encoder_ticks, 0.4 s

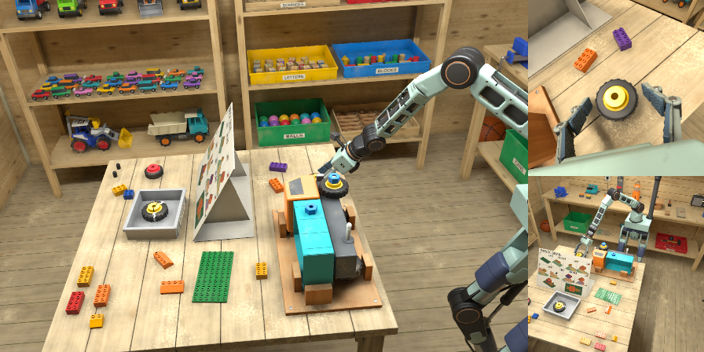R joints 36 54 1 92 -41 -10 -149, 639 -379 15, 61 -27 -75, -40 -92 0, 107. Torso joints 374. Base. Camera 776 1010 1015, 3 -82 -57, -100 0 -5
2454,2668,2063,3097,1580,1934,358,107,374,0,0,2048

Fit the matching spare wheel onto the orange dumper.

2448,2671,2054,3098,1586,1926,358,73,374,0,0,2048
